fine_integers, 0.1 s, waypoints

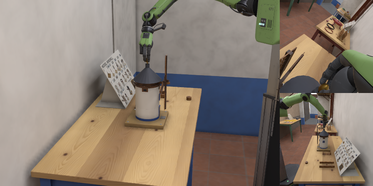R 478 -457 1155, 4 0 -100, 67 74 2, 10, tips 15 33 124, 24 57 125, 6 57 125, -10 43 55. Base. Camera 1477 1161 1643, -48 -81 -34, -86 51 0
47774,-45701,115526,11196,28974,176,957,1505,3271,12401,2368,5728,12546,567,5728,12539,-999,4287,5527,0,0,0

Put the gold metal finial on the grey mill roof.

47760,-45685,115408,11432,28819,423,0,1603,4552,12006,2250,5079,12306,572,5231,12268,-994,4175,5635,-13,0,-1
